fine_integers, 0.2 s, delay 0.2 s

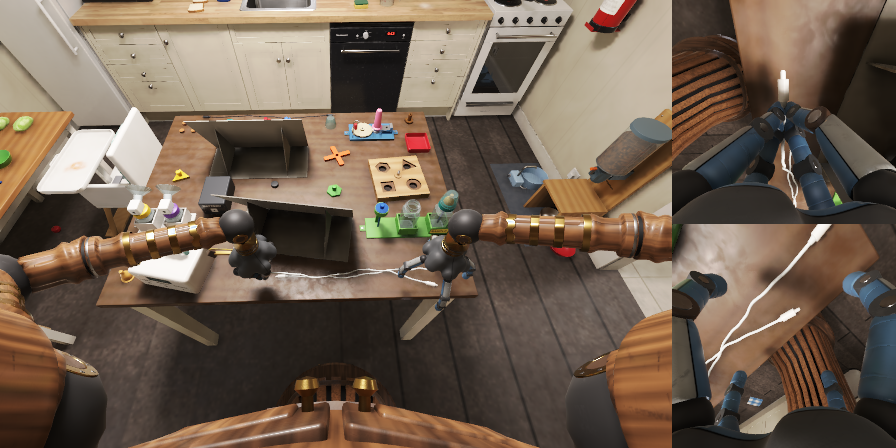R 465 -308 83, -1 -1 -100, -100 2 1, 179, tips 0 -98 179, 100 0 179, 0 100 179, -100 0 179. L 472 235 77, 0 0 -100, 70 71 0, 1, tips 0 11 182, 10 0 184, 0 -9 183, -9 1 183. Base. Head 0 57. Camera 106 0 940, 54 0 -84, 0 -100 0
46454,-30798,8303,21858,-22394,73,17851,0,-9769,17880,10028,-15,17891,4,10042,17939,-10029,1,17893,47153,23454,7661,11927,29028,8,100,0,1125,18229,992,35,18356,3,-934,18350,-943,91,18345,0,0,0,6,9990

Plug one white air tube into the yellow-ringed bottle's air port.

46468,-30213,8251,20508,-23896,-319,15451,0,-8934,17884,8126,-15,17884,4,8288,17922,-8124,1,17888,47063,22140,12486,11938,29036,2,0,0,-797,17149,-1832,-42,16829,9,1742,16883,1775,-17,16886,-2,-16,-1,-20,9995
